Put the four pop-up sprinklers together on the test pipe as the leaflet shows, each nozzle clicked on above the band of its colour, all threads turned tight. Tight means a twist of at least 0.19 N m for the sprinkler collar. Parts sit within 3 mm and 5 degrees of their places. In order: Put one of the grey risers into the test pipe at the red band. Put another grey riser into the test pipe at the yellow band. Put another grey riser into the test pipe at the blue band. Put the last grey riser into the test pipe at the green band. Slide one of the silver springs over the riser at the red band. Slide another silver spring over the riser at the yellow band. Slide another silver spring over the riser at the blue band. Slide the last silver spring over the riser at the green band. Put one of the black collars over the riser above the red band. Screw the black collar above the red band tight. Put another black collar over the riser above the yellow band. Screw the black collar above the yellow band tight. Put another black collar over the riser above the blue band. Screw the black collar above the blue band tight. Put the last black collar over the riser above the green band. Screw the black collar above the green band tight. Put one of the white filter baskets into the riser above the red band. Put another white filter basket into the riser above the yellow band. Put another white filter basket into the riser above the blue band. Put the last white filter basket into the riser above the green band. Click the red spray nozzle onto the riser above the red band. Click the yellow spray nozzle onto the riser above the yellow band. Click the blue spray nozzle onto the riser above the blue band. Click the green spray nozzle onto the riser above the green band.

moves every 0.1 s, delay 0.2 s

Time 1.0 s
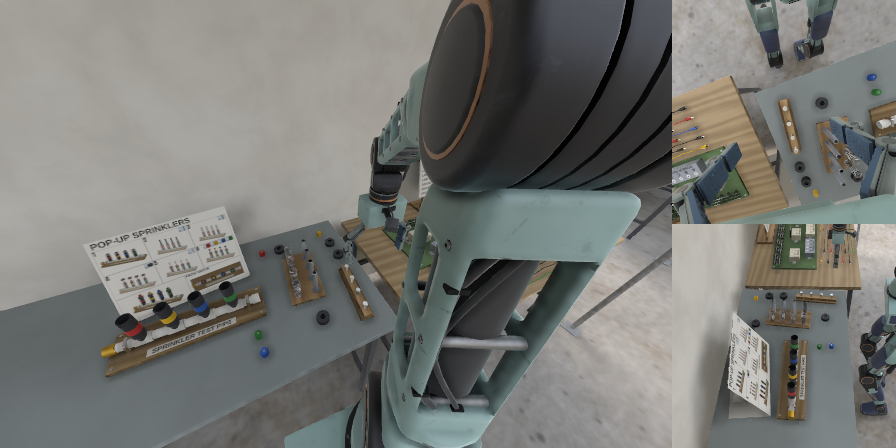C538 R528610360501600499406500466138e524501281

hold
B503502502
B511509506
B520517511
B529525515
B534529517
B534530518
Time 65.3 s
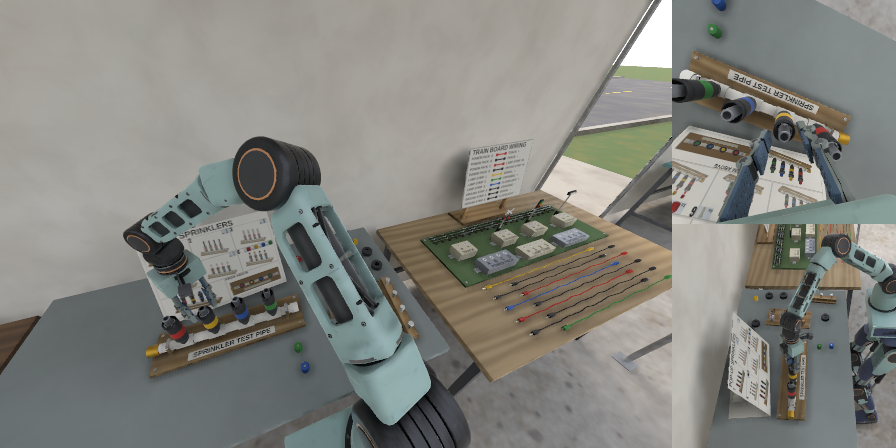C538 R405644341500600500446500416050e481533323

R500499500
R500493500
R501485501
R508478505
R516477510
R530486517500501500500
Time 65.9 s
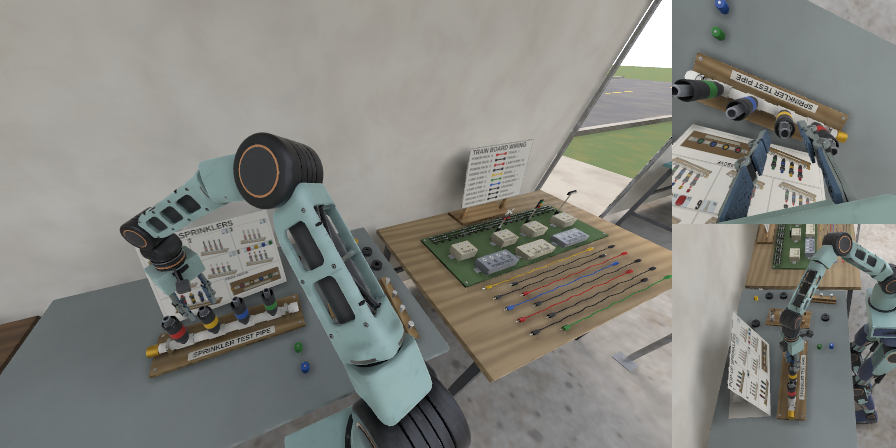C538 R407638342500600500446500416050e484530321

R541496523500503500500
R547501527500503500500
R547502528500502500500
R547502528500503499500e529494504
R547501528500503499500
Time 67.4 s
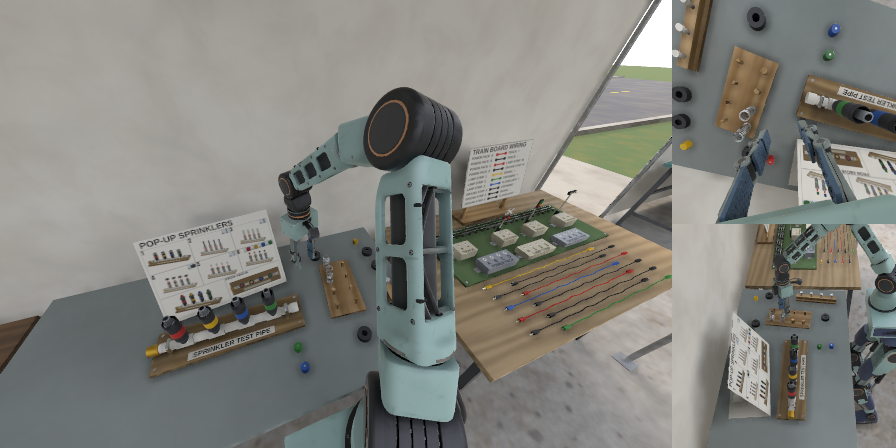C538 R478636383500600500435499424050e524520324

R533526520
R521535513501501500500
R510532506501501500500
R504525502
R500515500
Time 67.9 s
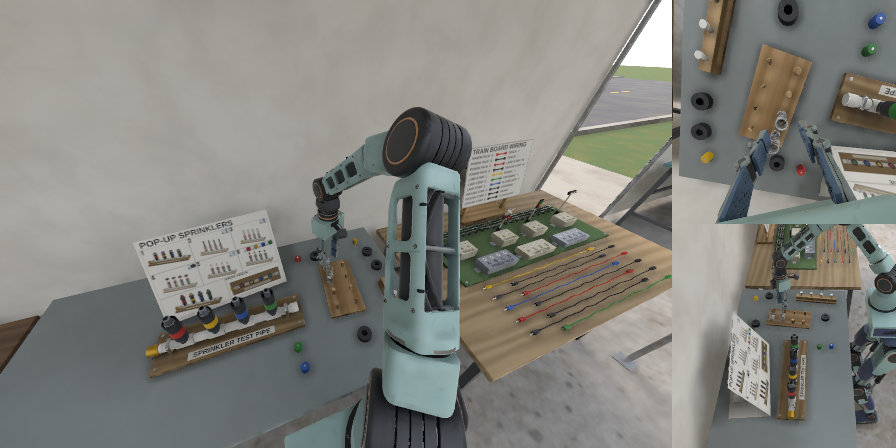C538 R496650393499600499432499426050e532528332

R499507499
R500502500
hold
R500500500
hold
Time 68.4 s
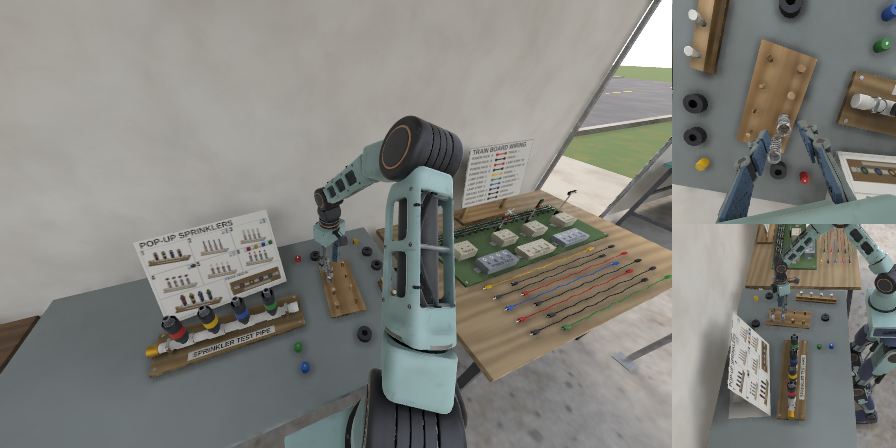C538 R496655393500600500432500426050e531530334

hold
R500506501
R499512501
R499513501
R499510501
R500506501
hold
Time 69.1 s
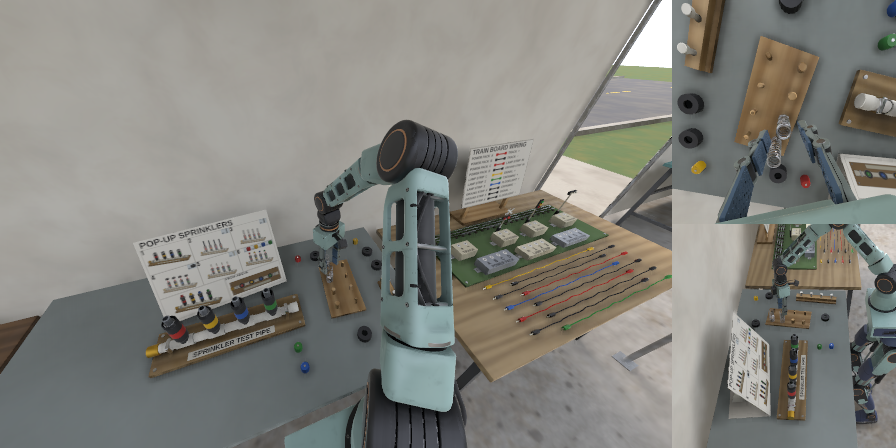C538 R495659393500600500432500426050e531532336

hold
R500499500500500500471
hold
R500500500
hold
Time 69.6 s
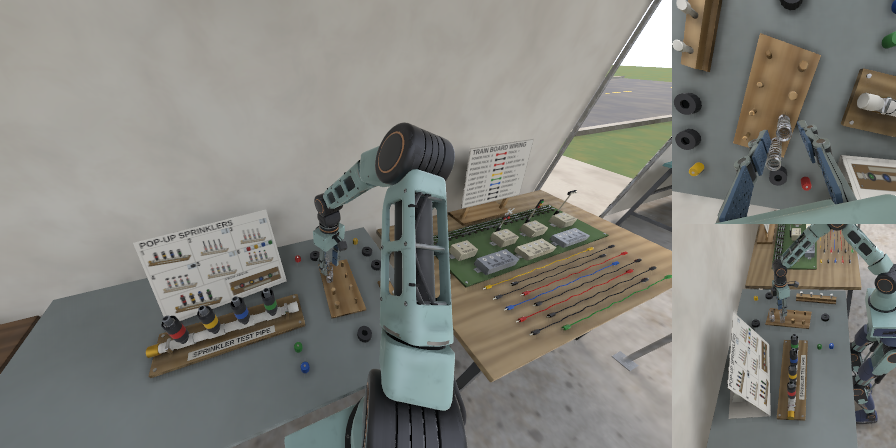C538 R495660394500600500432500426045e531533337

hold
hold
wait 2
R500493500e504498498
R500484500
R500471500
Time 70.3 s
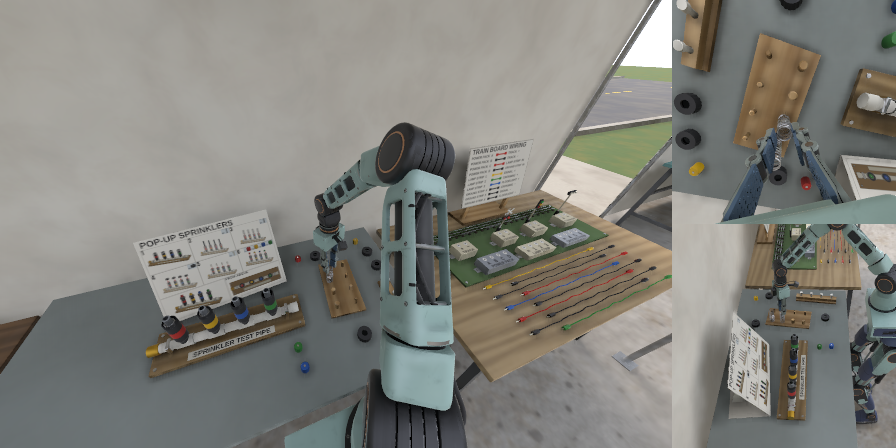C538 R495660394500600500432500426027e531532336

R497460498
R492454494
R486453490
R479461486
R475469484
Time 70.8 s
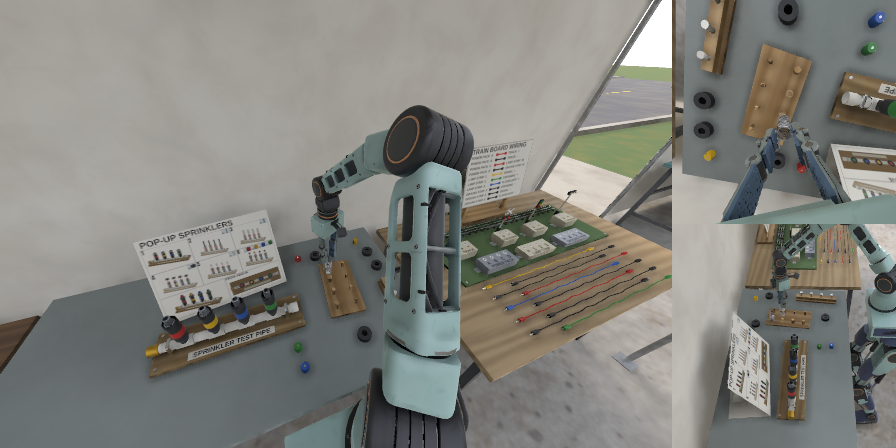C538 R493640392500600500432500426027e531522326

R477479485
R479486486
R476488485
R471486481
R465484476e489494490
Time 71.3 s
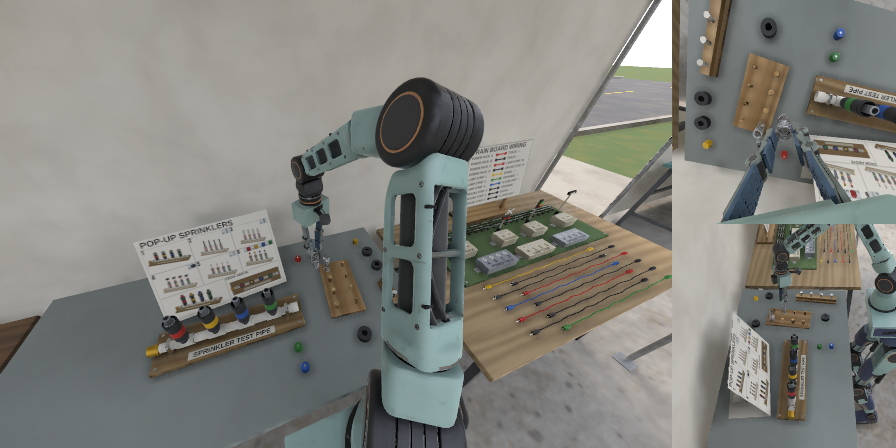C538 R481626384500600500432500426027e525516319

R460484473e487494491
R459486473e484495492
R458489473e484497494
R458491472
R458493472
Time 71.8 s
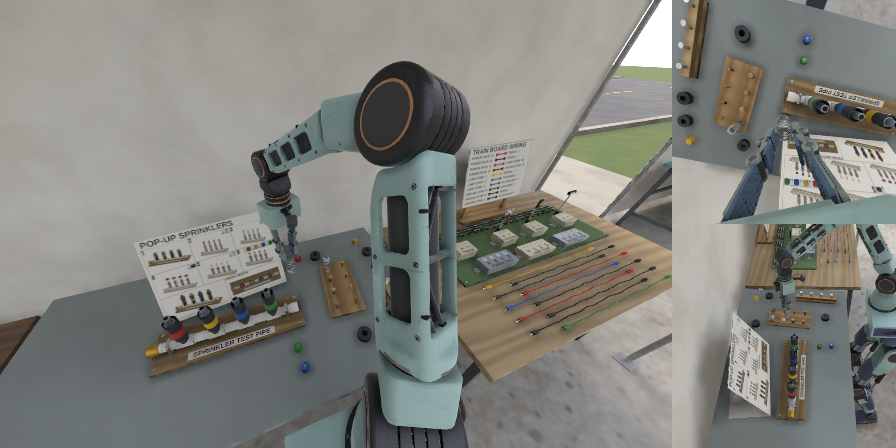C538 R460618370500600500432500426027e517513314

R457495471
R457497471
R459499473
R463501475
R473506483
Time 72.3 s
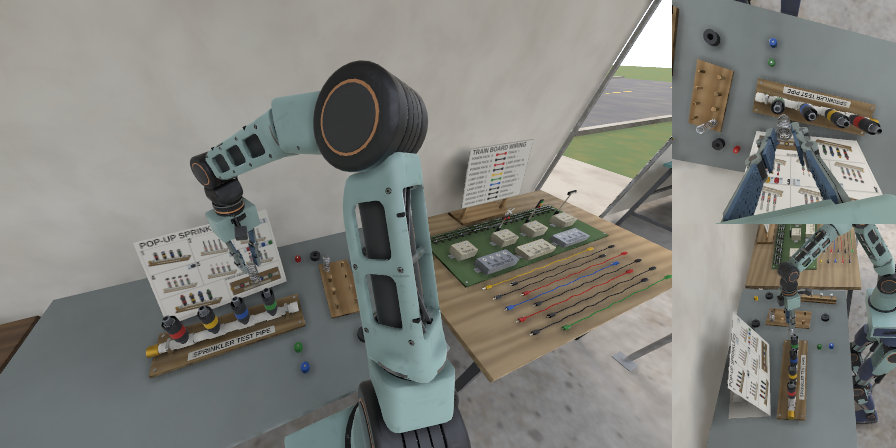C538 R439615356500600500432500427027e508514312

R485510490
R494509496
R499506499
R500503500
hold
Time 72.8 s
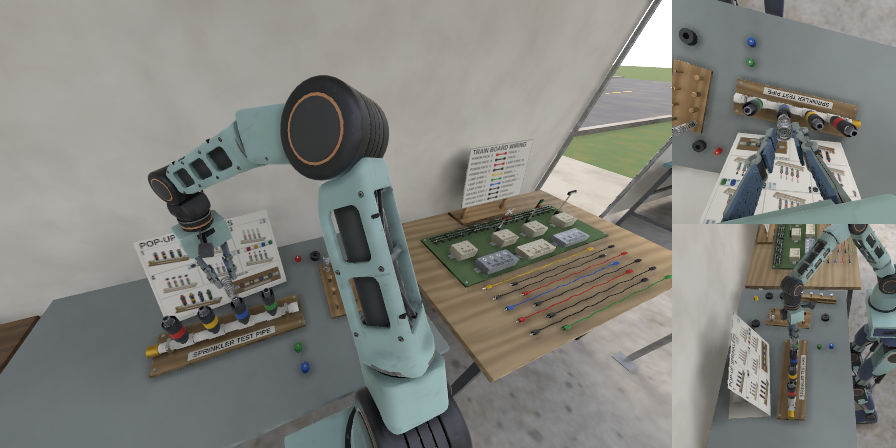C538 R426619348500600500432500426027e501516314

hold
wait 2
R500504500
R501508500
R501511500
R500513500
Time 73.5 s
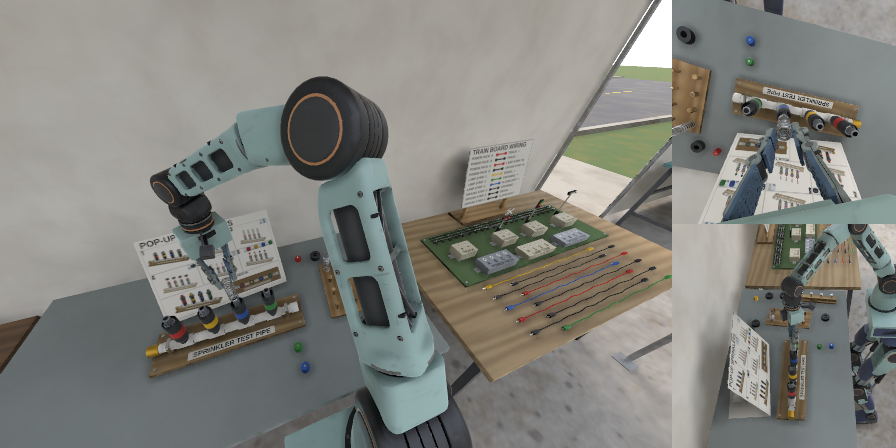C538 R426621348500600500432500426027e501517314

R499515500e498506508
R499518500
R500524500
R501529499
R500529500
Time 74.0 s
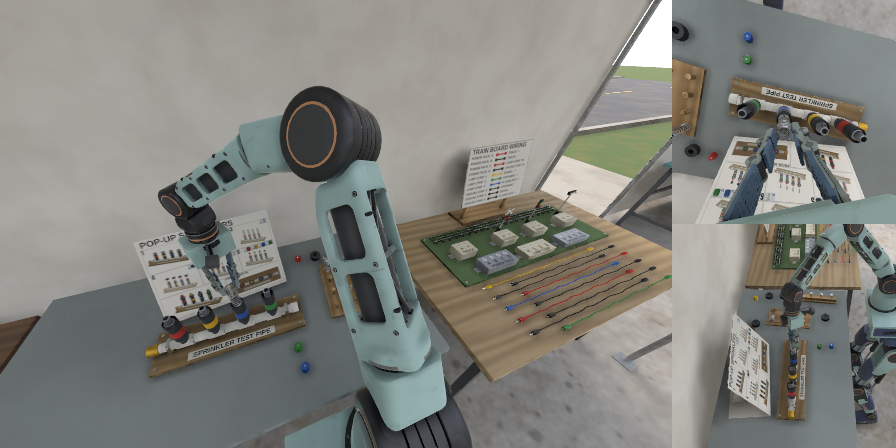C538 R426629348500600500432500426027e499520318

R500527501
R500520500
R500512500
R500505500
hold
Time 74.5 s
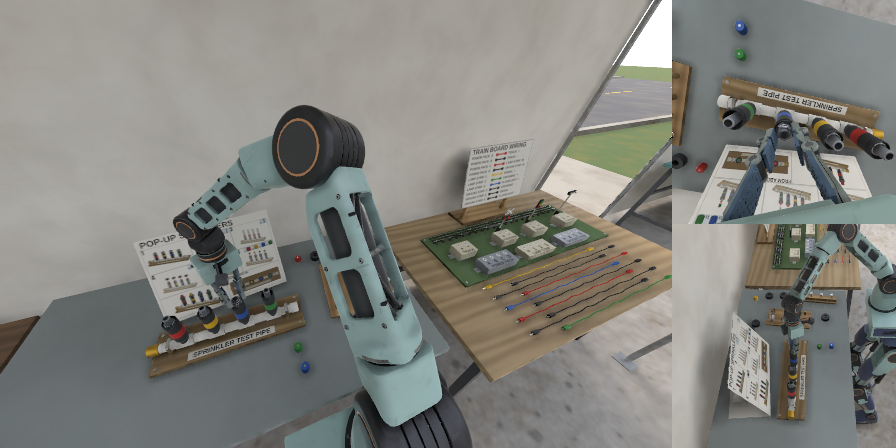C538 R427643348500600500432500426027e495524322

hold
hold
R500500500500500500523
hold
hold
hold
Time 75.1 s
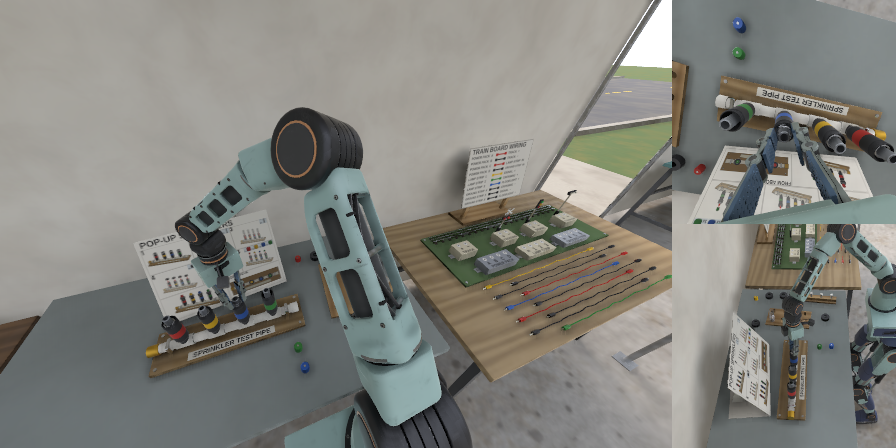C538 R426644348500600500432500426032e495524322

hold
hold
R500496500
R500489500
R503482503
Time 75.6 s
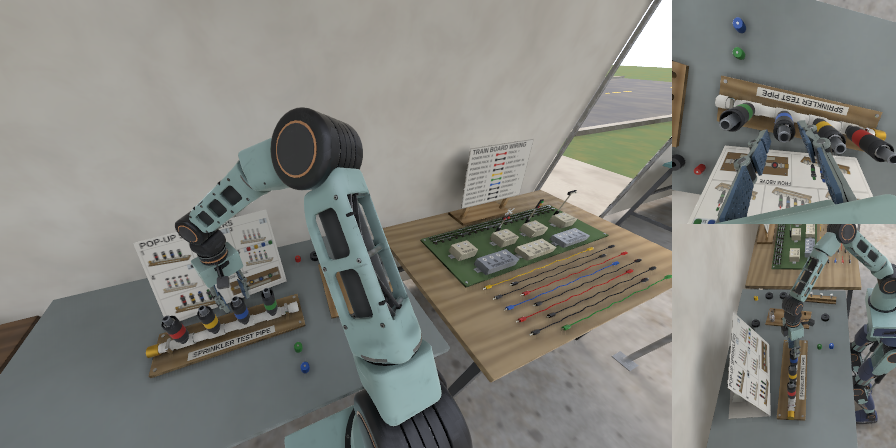C538 R426644348500600500432500426050e495524322

R509476507
R518480516
R529491527500501500500
R536500534499502500500e523501509
R538502536e523502511
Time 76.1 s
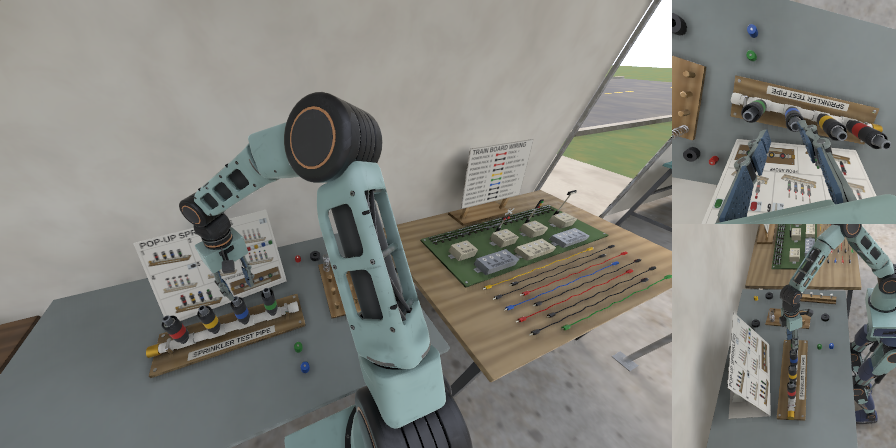C538 R434634355500600500432500427050e502520320

R538502536500501500500e521502509
R538502535501502499500e519503508
R539502535
R540502536500502500500
R539501536500502500500
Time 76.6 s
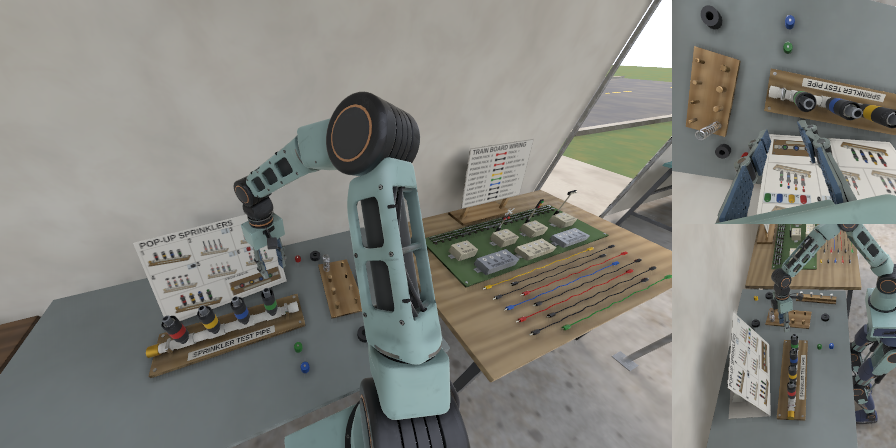C538 R456635375500600500430500429050e515521325

R539501536
R538502536501501500500
R538502536501502500500
R538505535
R537511534500501499500
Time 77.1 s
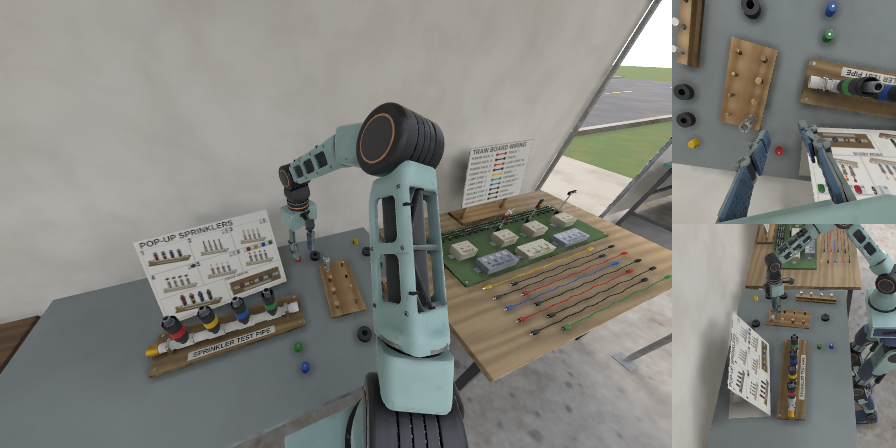C538 R475636393499600500428499431050e522525330

R531522529500501499500e514521518
R522533520
R512535511501501500500
R504528504
R500517500
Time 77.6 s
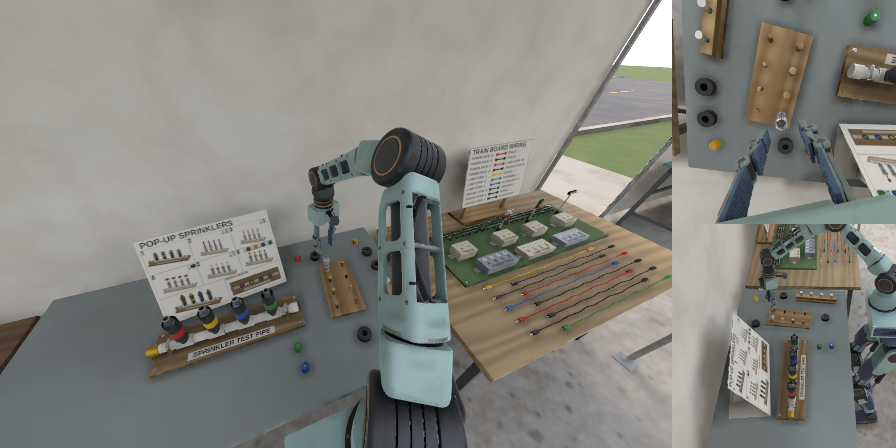C538 R492650408500600499426499432050e530537340

R499510500
R499504500
R500501500
hold
hold
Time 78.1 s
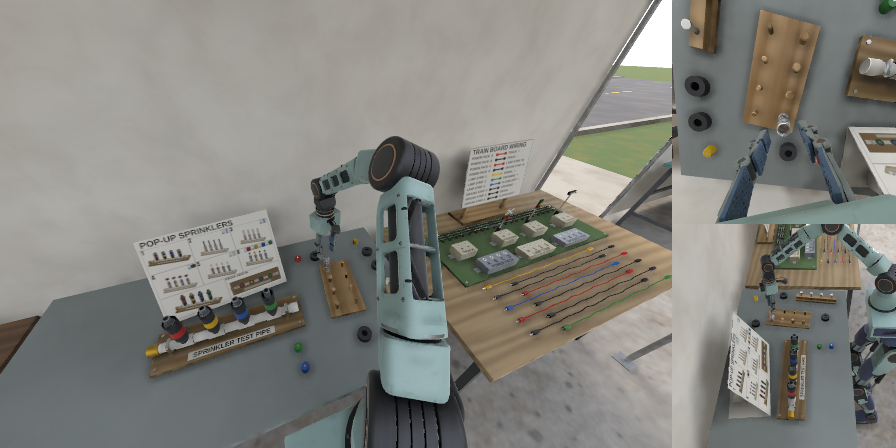C538 R492655408500600500426500432050e529539342

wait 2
R499506501
R499512501
R500513501
R500511501
R500506501
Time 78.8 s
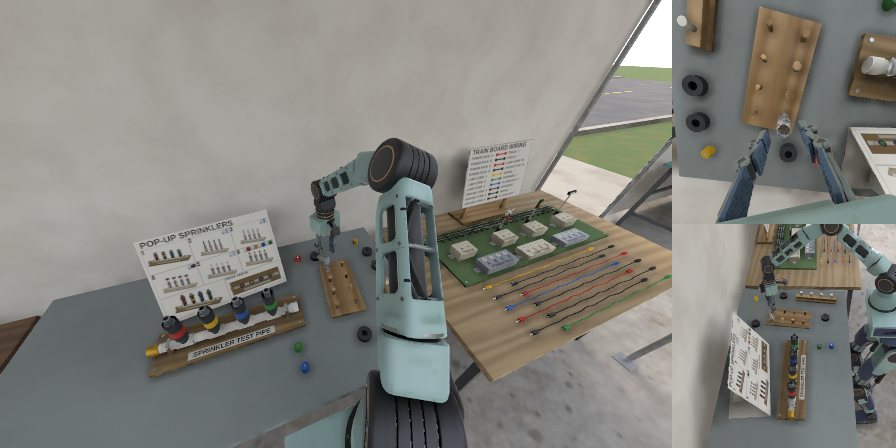C538 R492658408500600500426500432050e529541343

hold
hold
R500500499500500500471
hold
R500500500
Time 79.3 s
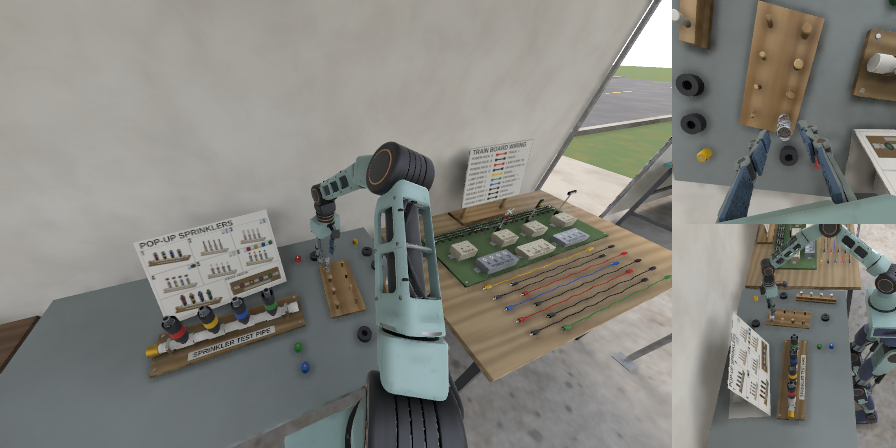C538 R492660408500600500426500432048e528542344

hold
hold
hold
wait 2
R500494500
R500485500
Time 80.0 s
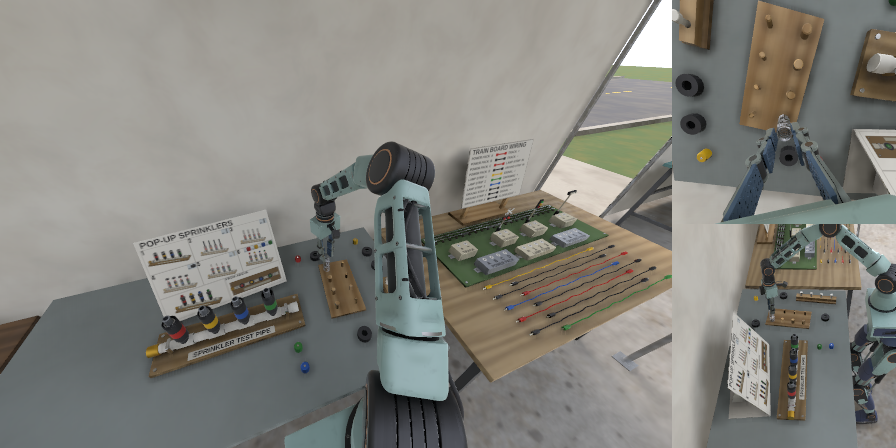C538 R492660408500600500426500432026e528542344

R500471499
R498461498
R494456492
R488457486
R481462477e497477479
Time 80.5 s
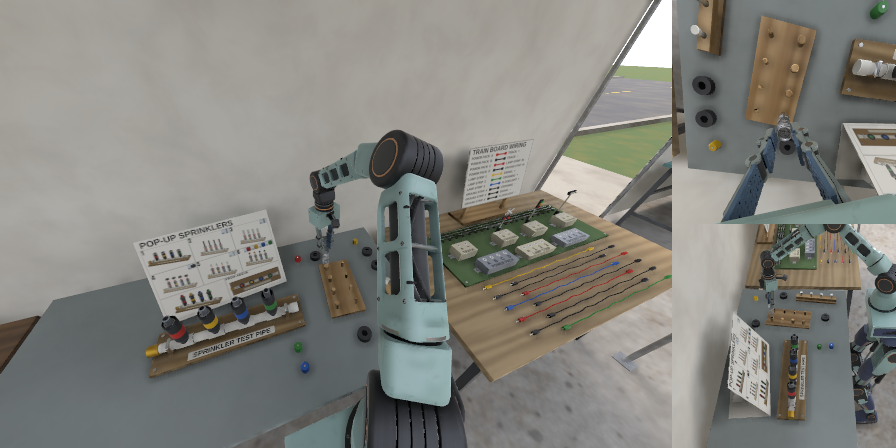C538 R491644407500600500426500432026e529534338

R475470470
R472478466
R470484463
R468487462
R468487462
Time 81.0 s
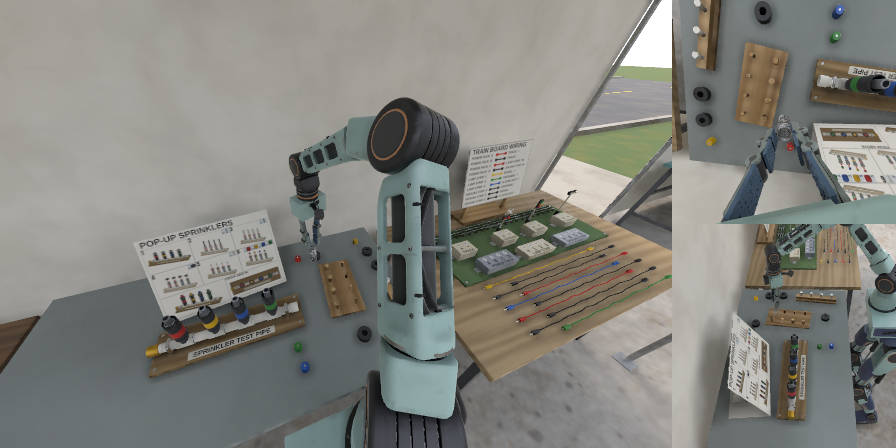C538 R477628391500600501426501433026e524521325

R469487463
R469486463
R469486463
R469487463
R472488466e492494488
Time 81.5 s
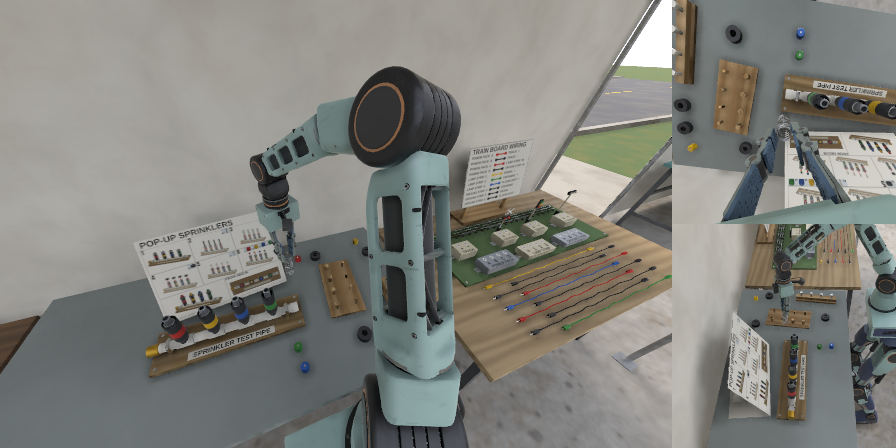C538 R459620370500600501426500433026e517513314

R475490470
R483498479
R489506487
R495508495
R499505499
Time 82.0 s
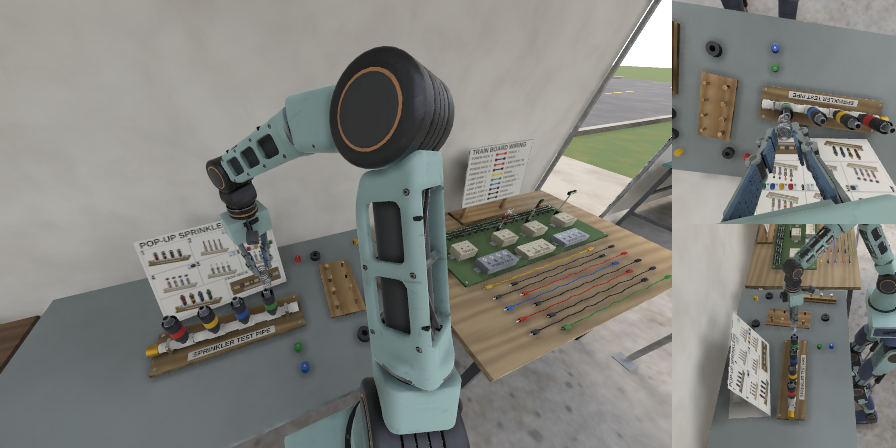C538 R448618356500600500426501433026e513511309

R500502500
hold
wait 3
R500504500
R501508500
R501511500
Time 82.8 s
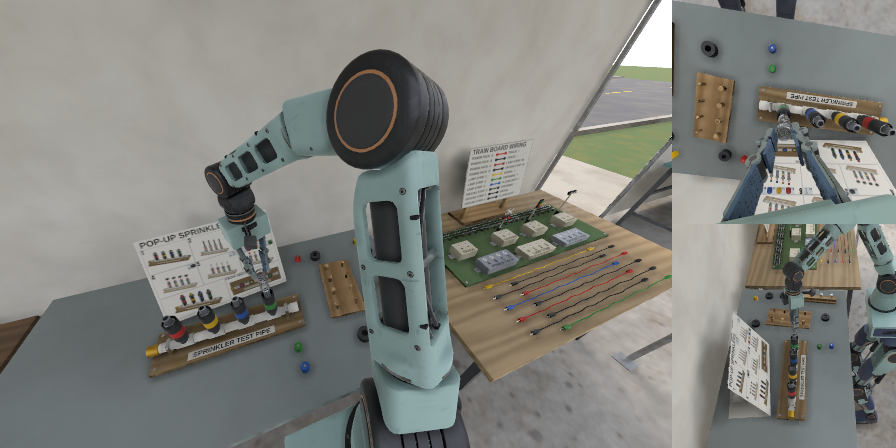C538 R447619356500600500426500432026e513512310

R500513500
R500516500
R500519500
R500524500
R500528500
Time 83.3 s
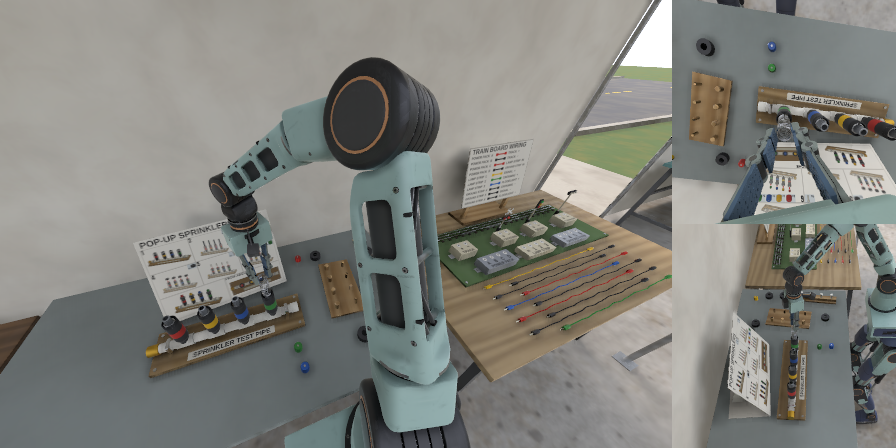C538 R448627356500600500426500432026e512514314

R500529500
R500527500
R500519500
R501512500
R500505500
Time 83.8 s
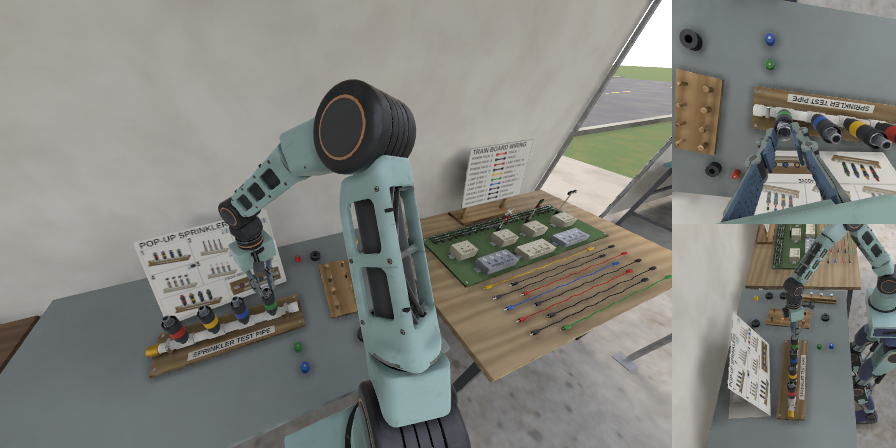C538 R448642355500600500426500432026e508518320

hold
hold
R500500500500500500540
R500500500500500500540
R500500500500500500540
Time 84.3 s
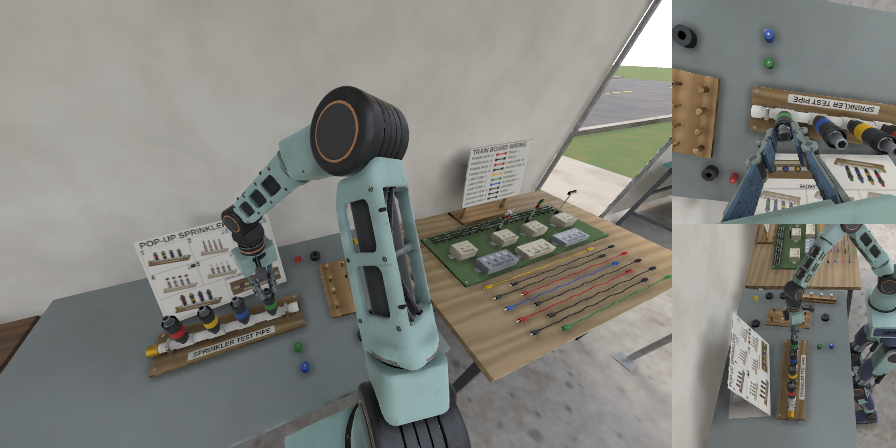C538 R448644355500600500426500432027e508519320

R500500500500500500535
hold
hold
R500499500
R500493500
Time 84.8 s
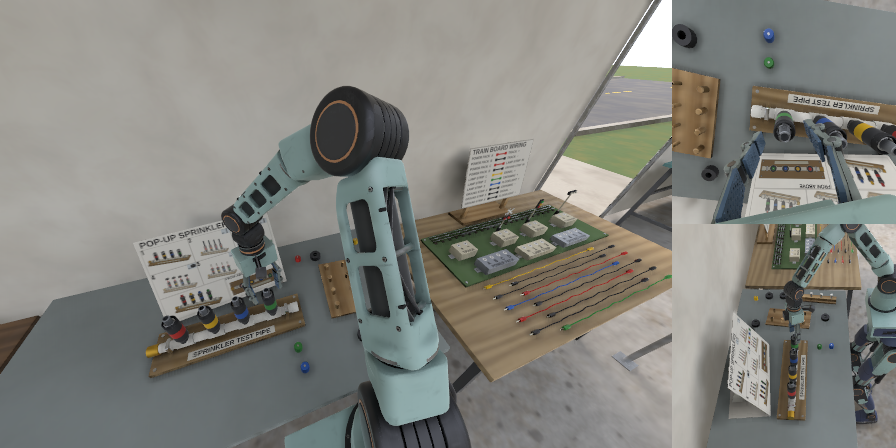C538 R448644355500600500426500432069e508519320

R500486501
R502480506
R506478514e511497499
R512489528
R516502540
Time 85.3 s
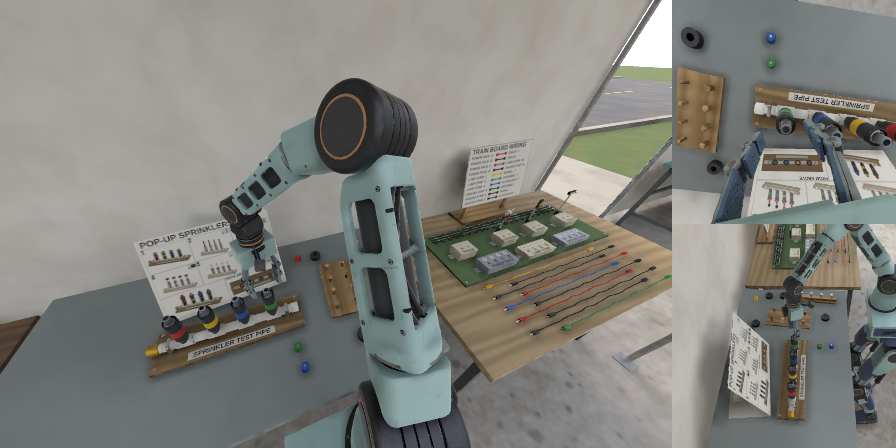C538 R449636359500600500426500432069e511517318

R518509546499501500500
R519508548500501500500
R521508548
R519509547
R519509548501501500500
